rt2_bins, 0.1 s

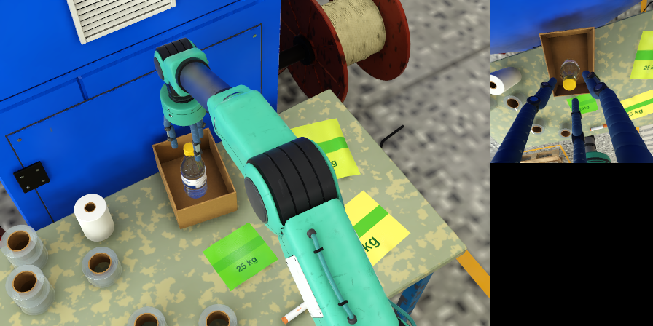R 938 -69 220, 0 0 -100, 45 -90 0, 64. Camera 70 262 1521, 48 -27 -83, -51 -86 -2

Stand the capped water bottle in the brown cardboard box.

0 128 128 144 128 128 128 52
